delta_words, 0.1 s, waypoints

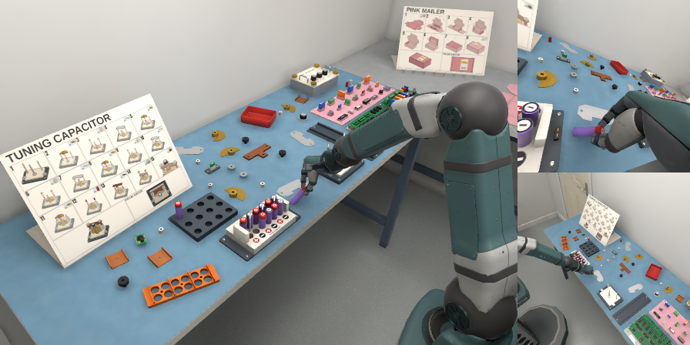R 157 742 910, -18 98 -3, -20 0 98, 5, tips 15 33 125, 16 62 125, 7 44 68. Base. Camera 797, 2 60 80, 100 -3 0

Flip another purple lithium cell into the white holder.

R right 15 down 11 away 7 tipaway 2 ccw 10 tipright 8 close 5t501505499i501496499m500500501
